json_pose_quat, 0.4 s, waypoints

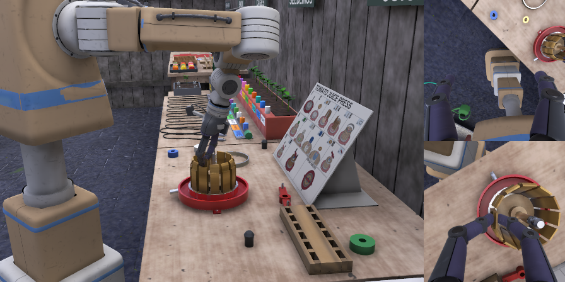R 326 -259 134, -5 31 -95, 97 24 2, 0, tips 0 -7 146, 0 10 147. L 396 104 422, 0 0 -100, 0 -100 0, 126, tips 0 75 146, 0 -74 147. Base. Camera -453 -960 533, 72 62 -31, 65 -76 -2
{"right": {"position": [0.326, -0.259, 0.134], "rotation": [0.117, -0.609, -0.777, -0.107], "gripper": 0.000, "thumb": [0.000, -0.007, 0.146], "index": [0.000, 0.010, 0.147]}, "left": {"position": [0.396, 0.104, 0.422], "rotation": [0.001, -1.000, 0.000, 0.001], "gripper": 0.126, "thumb": [0.000, 0.075, 0.146], "index": [0.000, -0.074, 0.147]}, "base": [0.000, 0.000, 0.000]}

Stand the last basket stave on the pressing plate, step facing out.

{"right": {"position": [0.326, -0.259, 0.124], "rotation": [0.118, -0.605, -0.781, -0.104], "thumb": [0.000, 0.013, 0.134], "index": [0.000, -0.021, 0.128]}}
